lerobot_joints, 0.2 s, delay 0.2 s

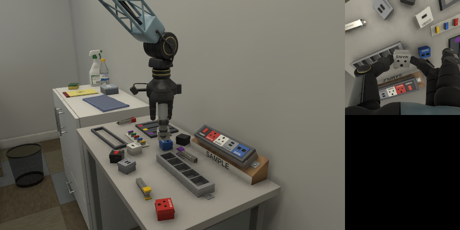R joints 21 50 19 85 -18 47 -51, 826 -106 125, 2 3 -100, 58 81 3, 39, tips 0 -34 176, 30 107 171, 0 28 178, -30 107 171. Torso joints 529. Camera 288 -789 459, 62 72 -32, 76 -65 -1
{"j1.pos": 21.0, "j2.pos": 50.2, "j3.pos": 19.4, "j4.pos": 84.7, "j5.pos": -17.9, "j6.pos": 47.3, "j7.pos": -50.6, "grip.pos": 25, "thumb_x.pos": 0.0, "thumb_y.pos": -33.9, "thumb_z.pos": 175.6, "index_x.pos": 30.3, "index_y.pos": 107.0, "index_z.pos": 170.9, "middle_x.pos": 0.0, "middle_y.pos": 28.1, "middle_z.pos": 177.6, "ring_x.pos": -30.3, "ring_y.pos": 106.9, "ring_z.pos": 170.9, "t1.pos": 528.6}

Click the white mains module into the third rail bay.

{"j1.pos": 30.9, "j2.pos": 54.0, "j3.pos": 23.8, "j4.pos": 82.4, "j5.pos": -23.0, "j6.pos": 48.5, "j7.pos": -76.2, "grip.pos": 16, "thumb_x.pos": 0.0, "thumb_y.pos": -17.0, "thumb_z.pos": 170.8, "index_x.pos": 30.3, "index_y.pos": 106.6, "index_z.pos": 171.1, "middle_x.pos": 0.0, "middle_y.pos": 2.6, "middle_z.pos": 168.4, "ring_x.pos": -30.3, "ring_y.pos": 106.6, "ring_z.pos": 171.1, "t1.pos": 528.0}
